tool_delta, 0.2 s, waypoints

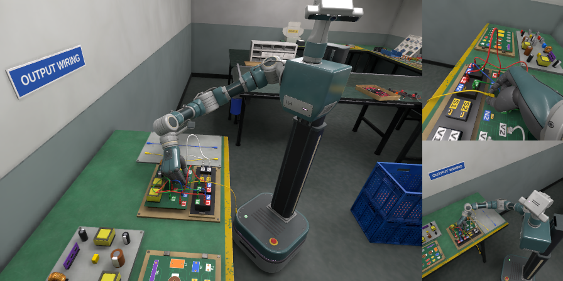R -61 571 606, 47 87 -11, -17 -3 -98, 0, tips 14 35 125, 16 56 126, 7 45 64, -10 42 57, -21 41 52. Base. Camera 1425, 3 54 84, 100 -5 0

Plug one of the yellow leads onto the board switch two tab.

R500500500500500500501t501512496i501489496m500500499r500500499l500500500 B500500500
